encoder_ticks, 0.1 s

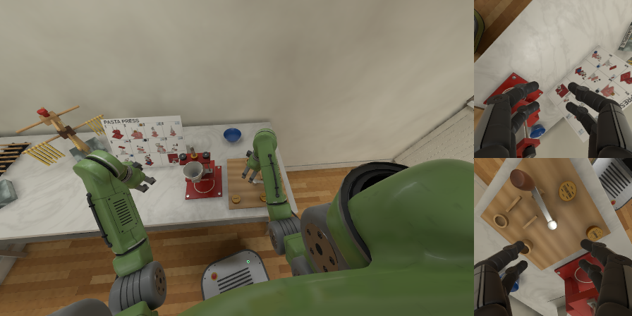R joints 7 -18 46 95 64 -150 -71, 457 -237 170, 17 2 -99, -60 80 -9, 88, tips 18 -52 146, 18 52 146, -18 51 146, -18 -52 146. L joints 4 -27 73 83 135 128 -17, 522 225 270, 45 2 -89, 75 53 39, 45, tips 19 31 147, 18 -30 147, -18 -31 147, -18 30 147. Torso joints 786. Base. Camera 102 -25 823, 56 -20 -81, -34 -94 0
2133,1847,2575,3124,2780,338,1236,88,18,-52,146,18,52,146,-18,51,146,-18,-52,146,2092,1736,2884,2991,3581,3505,1855,45,19,31,147,18,-30,147,-18,-31,147,-18,30,147,786,0,0,2048

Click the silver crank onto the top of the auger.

2169,1879,2504,3133,2785,313,1006,88,18,-53,146,18,51,146,-18,52,146,-18,-52,146,2092,1736,2884,2991,3581,3505,1855,46,18,31,147,18,-31,146,-18,-31,147,-18,30,147,786,0,0,2048
